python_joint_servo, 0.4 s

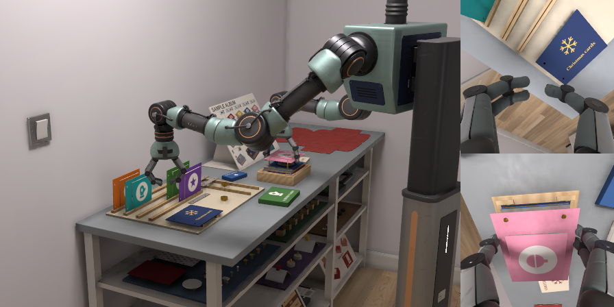R joints 38 -12 55 -12 -93 -10, 605 -132 91, 0 -4 -100, 96 29 -1, 115, tips 0 -68 146, 12 63 146, -12 64 147. L joints 30 36 66 31 -100 39, 532 516 146, 0 0 -100, -61 -80 0, 21, tips 0 19 129, 12 -18 131, -12 -19 130. Torso joints 816. Base. Camera -898 1633 741, 69 -68 -26, -70 -71 0
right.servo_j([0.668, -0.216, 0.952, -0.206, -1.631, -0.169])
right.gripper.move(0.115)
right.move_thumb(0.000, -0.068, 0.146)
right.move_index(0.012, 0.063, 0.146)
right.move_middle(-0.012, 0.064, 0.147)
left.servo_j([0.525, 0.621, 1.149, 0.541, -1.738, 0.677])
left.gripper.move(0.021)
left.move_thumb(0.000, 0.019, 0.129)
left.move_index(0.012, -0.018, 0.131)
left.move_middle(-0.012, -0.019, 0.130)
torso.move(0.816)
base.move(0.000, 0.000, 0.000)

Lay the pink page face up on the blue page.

right.servo_j([0.672, -0.210, 0.903, -0.201, -1.586, -0.162])
right.gripper.move(0.100)
right.move_thumb(0.000, -0.057, 0.149)
right.move_index(0.012, 0.054, 0.148)
right.move_middle(-0.012, 0.055, 0.148)
left.move_middle(-0.012, -0.018, 0.130)
